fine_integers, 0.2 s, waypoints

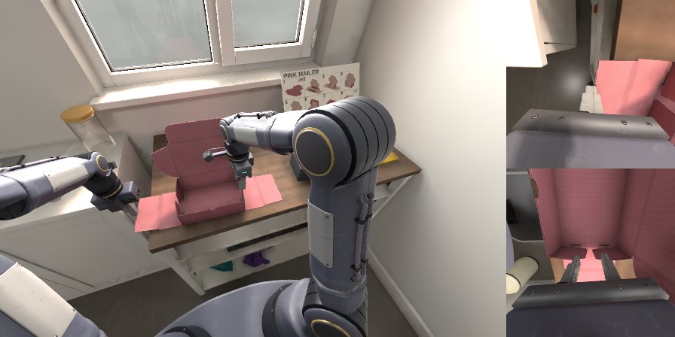R 465 -112 838, 2 0 -100, 100 6 2, 40. L 489 254 785, -1 -8 -100, -5 -100 8, 0. Base. Head -18 47. Camera 47 -23 1357, 65 -21 -73, -31 -95 0
46514,-11179,83763,21422,22839,192,4005,48929,25375,78454,30645,-732,-70,0,0,0,0,-3138,8187

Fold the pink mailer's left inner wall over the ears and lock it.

46502,-11257,83051,21510,22844,76,4108,48953,24805,80123,28966,-683,-123,47,1,-9,1,-3112,8192
